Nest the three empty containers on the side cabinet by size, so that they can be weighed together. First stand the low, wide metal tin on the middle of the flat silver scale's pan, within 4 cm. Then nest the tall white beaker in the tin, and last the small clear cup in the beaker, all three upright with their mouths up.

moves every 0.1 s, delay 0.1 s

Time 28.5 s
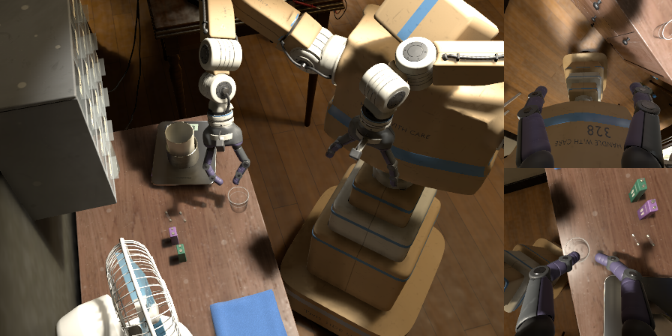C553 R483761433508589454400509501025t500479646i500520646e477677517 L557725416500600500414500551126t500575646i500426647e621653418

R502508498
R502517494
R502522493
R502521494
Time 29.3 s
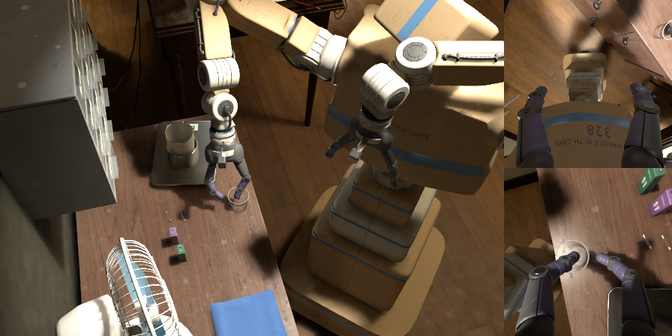C553 R484773430507589455400508501025t500479646i500521646e474680509 L557725416500600500414500551126t500575646i500426647e621653418

hold
hold
Rt500505500i500496500
hold
Rt500505500i500496500
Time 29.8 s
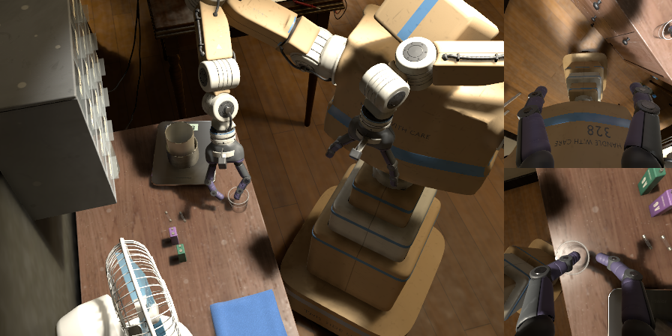C553 R484773430507589455400508501018t500483646i500518646e474681509 L557725416500600500414500551126t500575646i500426647e621653418

Rt500505500i500496500
Rt500505500i500496500
Rt500505500i500496500
Rt500505500i500496500
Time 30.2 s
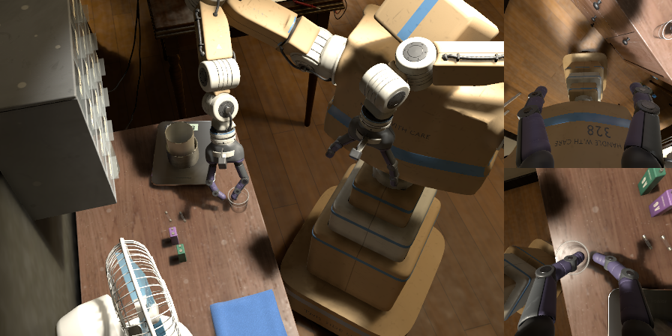C553 R484773430507589455400508501009t500488646i500514646e474681509 L557725416500600500414500551126t500575646i500426647e621653418

Rt500505500i500496500
Rt500505500i500495500
Rt500504500i500495500
Rt500501500i500498500
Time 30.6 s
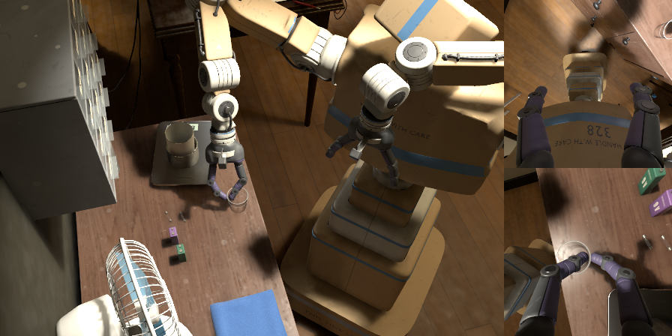C553 R484773430507589455400508501000t500493647i500510647e474681509 L557725416500600500414500551126t500575646i500426647e621653418

Rt500503498i500496498
R501494501
R501486501t500505498i500494498
R501473500499502499500
R502459500500506497500
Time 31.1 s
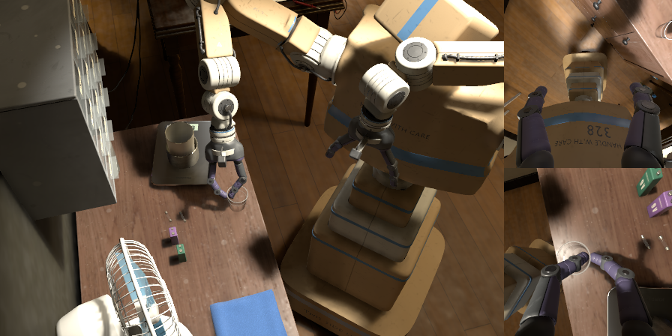C553 R483767430507589454400509503000t500494646i500510647e475678511 L557725416500600500414500551126t500575646i500426647e621653418

R501451501500509495500
R500446503499512494500
R494450509499513494500
R485457518499514494500
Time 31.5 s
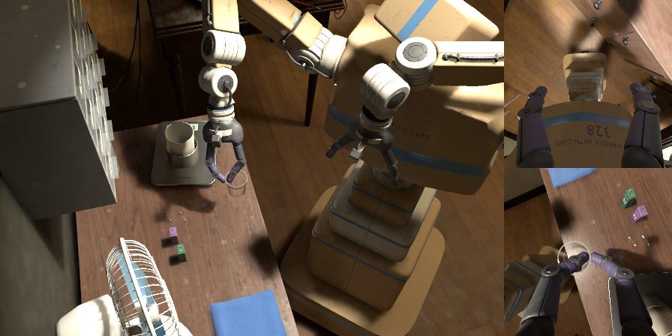C553 R483748431506588452403516516000t500494646i500510647e482673521 L557725416500600500414500551126t500575646i500426647e621653418

R476469527499514494500
R469483535498514494500
R467494538498514494500
R466499540498514494500
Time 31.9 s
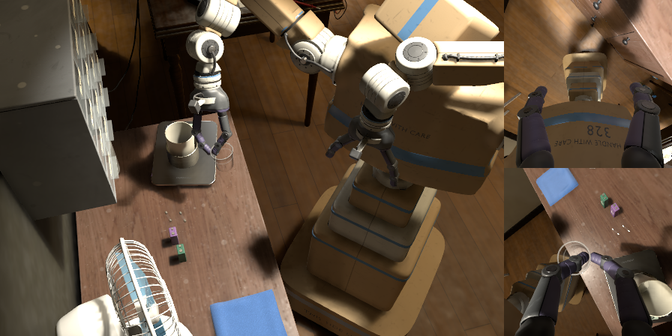C553 R472738443504585448410526535000t500494646i500510647e484680535 L557725416500600500414500551126t500575646i500426647e621653418

R466500540498514494500
R467501540498513495500
R470501536499512496500
R477500528499509497500
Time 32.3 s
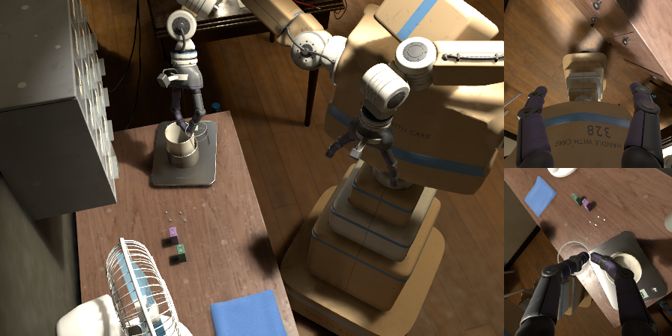C553 R457738459502583444421536550000t500494646i500510647e487688545 L557725416500600500414500551126t500575646i500426647e621653418

R484500520500506498500
R491500512
R496499506
hold
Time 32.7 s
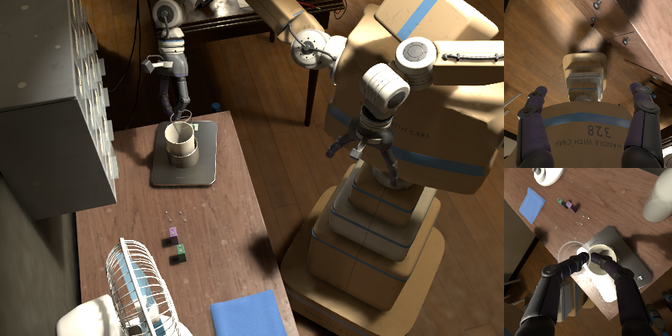C553 R451738466500582443426538555000t500494646i500510647e489688547 L557725416500600500414500551126t500575646i500426647e621653418

R501499501500500501500
hold
hold
hold
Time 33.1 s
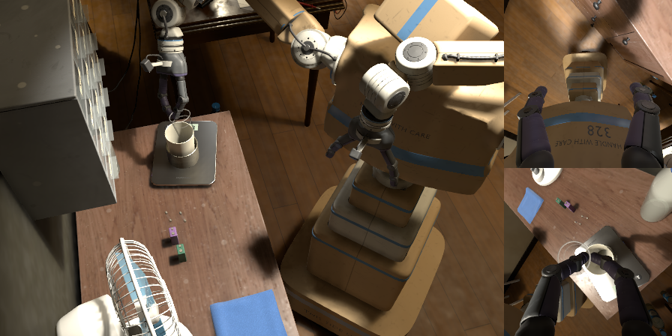C553 R450738466500582443425538555000t500494646i500510647e489688547 L557725416500600500414500551126t500575646i500426647e621653418

R494500509
R487504517
R487516516
R492528511
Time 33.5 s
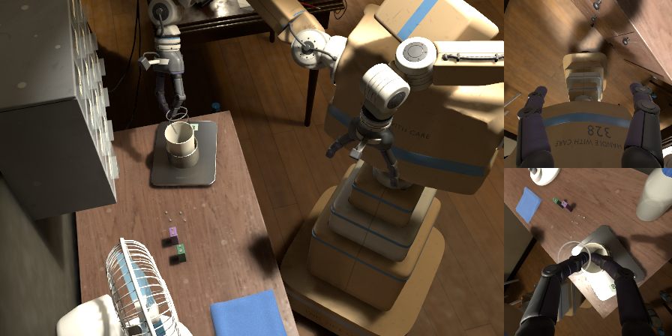C553 R446740471500582443425538555000t500494646i500510647e489689548 L557725416500600500414500551126t500575646i500426647e621653418

R496529506
R499525503
R501519501
R502514500501500501500
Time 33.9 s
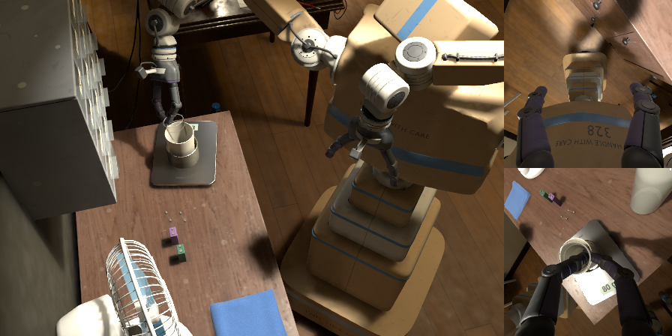C553 R444753473500582443425538555000t500494646i500510647e488693549 L557725416500600500414500551126t500575646i500426647e621653418

R502510500502500502500
R503510500502500502500
R502509500502501501500
Ri500495498
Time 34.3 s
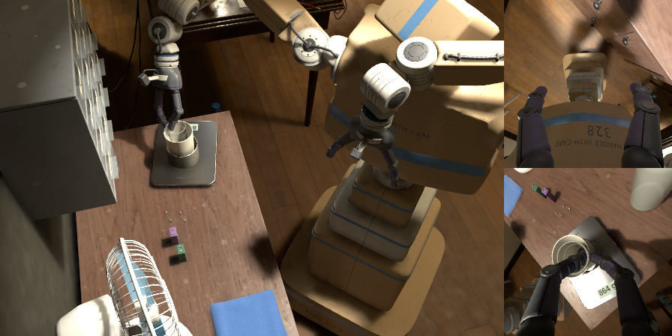C553 R444757473498583445425535556002t500491647i500509647e488694549 L557725416500600500414500551126t500575646i500426647e621653418

hold
hold
R504503499503500504500
R505508498506500508500
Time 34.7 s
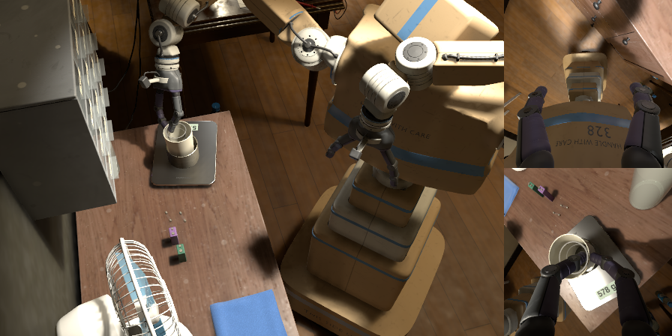C553 R444757473497584446425534556002t500491647i500510646e488694549 L557725416500600500414500551126t500575646i500426647e621653418

R505510498507500509500
R505510498507500509500
R504509498506500508500
R504507499505500506500
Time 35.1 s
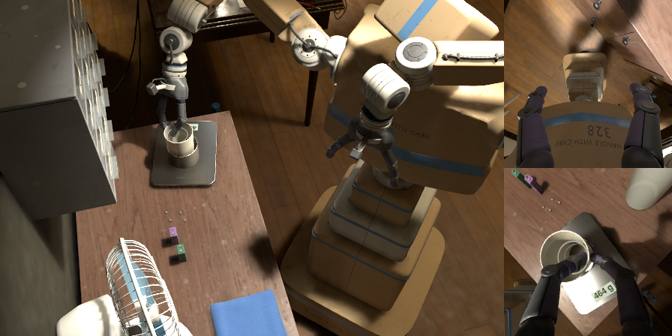C553 R445762472486587454421518559002t500492647i500510646e488693549 L557725416500600500414500551126t500575646i500426647e621653418

R503504500503500504500
hold
hold
R502499500t500505498i500496499
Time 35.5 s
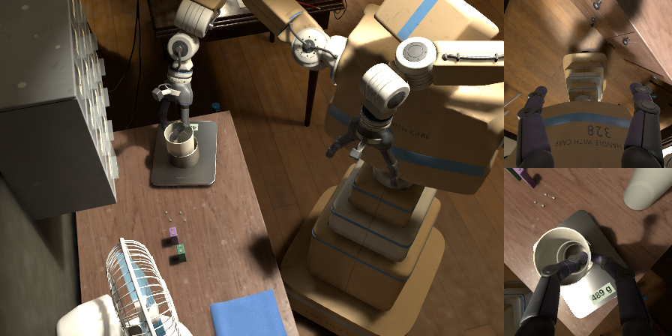C553 R446763472481588457420512559001t500492647i500510646e487693548 L557725416500600500414500551126t500575646i500426647e621653418

R502497500t500502500i500499500
R502495501t500499500i500501500
R501490501t500497500i500503500
R501481500t500495499i500505499e500499499
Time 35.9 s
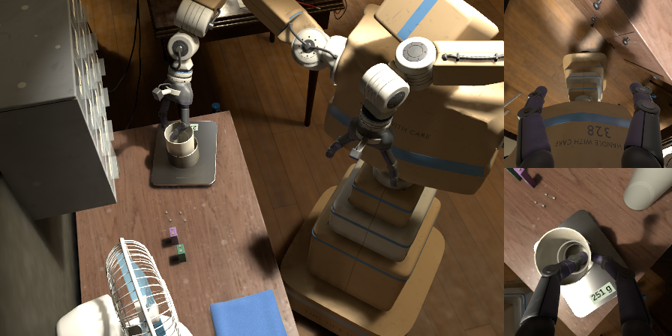C553 R446763472482588457420512559004t500491647i500512647e488692548 L557725416500600500414500551126t500575646i500426647e621653418

R501471500t500481499i500516500
R502462501t500473499i500526500
R506456501t500472499i500527500
R517459504i500518500
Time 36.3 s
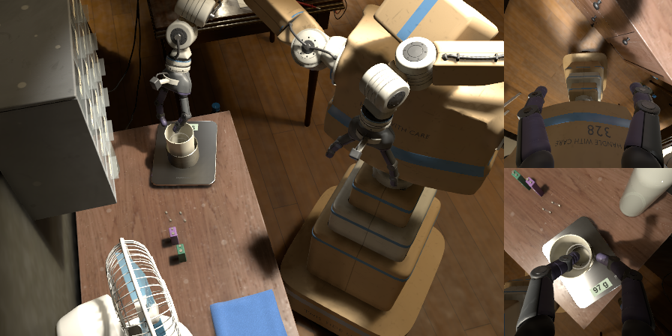C553 R446747472481588457420512559053t500464646i500534647e490688548 L557725416500600500414500551126t500575646i500426647e621654418

R529466508
R536475511
R537483512
R530490510
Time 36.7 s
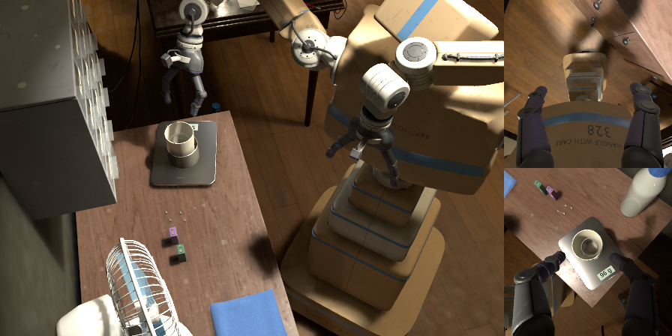C553 R460736476481588457421512560070t500456646i500543647e499684554 L557725416500600500414500551126t500575646i500426647e621654418

R521493506
R512496503
hold
hold
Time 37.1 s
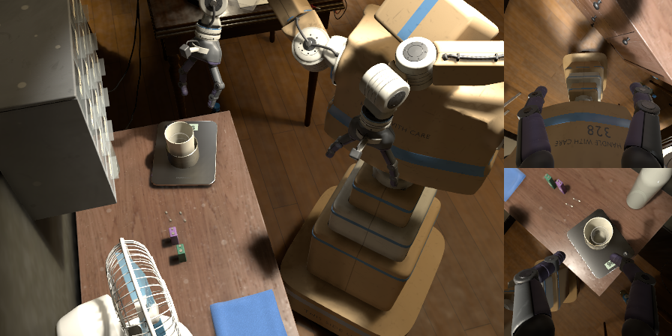C553 R465735478481588457421512560070t500456646i500543647e503684556 L557725416500600500414500551126t500575646i500426647e621654418

hold
hold
hold
hold
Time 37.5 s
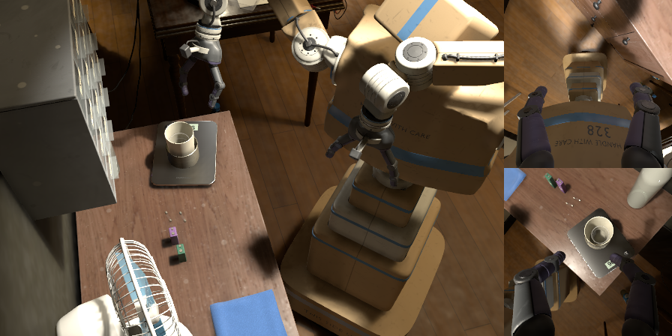C553 R465735478481588457420512559070t500456646i500543647e503684556 L557725416500600500414500551126t500575646i500426647e621654418

hold
hold
hold
hold
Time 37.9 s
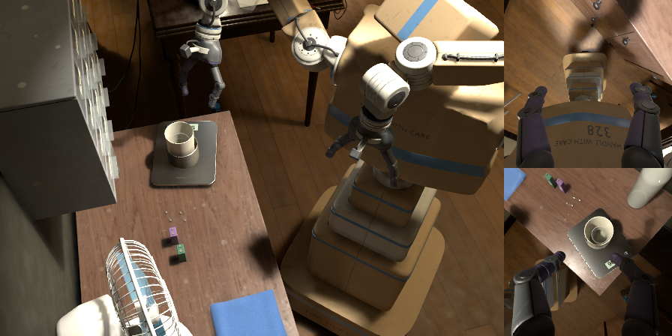C553 R465735478482588457420512559070t500456646i500543647e503684556 L557725416500600500414500551126t500575646i500426647e621654418

hold
hold
hold
hold
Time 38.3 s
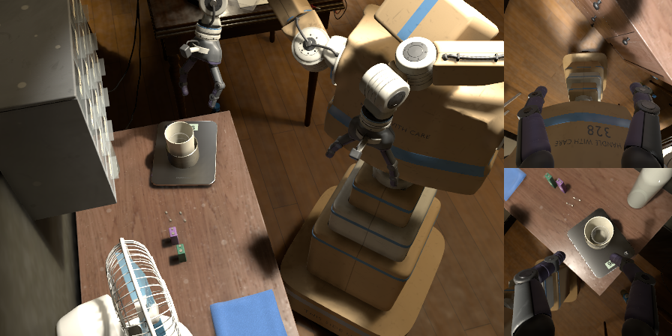C553 R465735478482588457420512559070t500456646i500543647e503684556 L557725416500600500414500551126t500575646i500426647e621654418

done
